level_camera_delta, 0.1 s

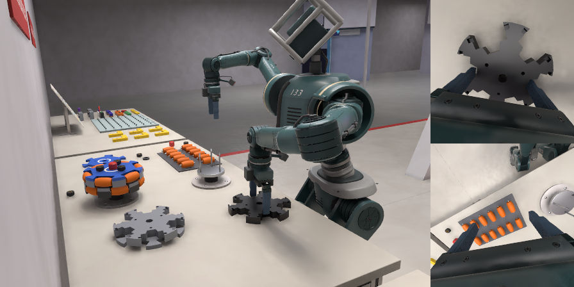R -18 267 1518, 0 100 0, 19 0 -98, 110. L 118 456 1012, -1 100 5, 21 6 -98, 110. Base. Camera 480, -1 26 97, 100 4 0

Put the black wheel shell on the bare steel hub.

R500500500 L500505500497500499500 B500500500
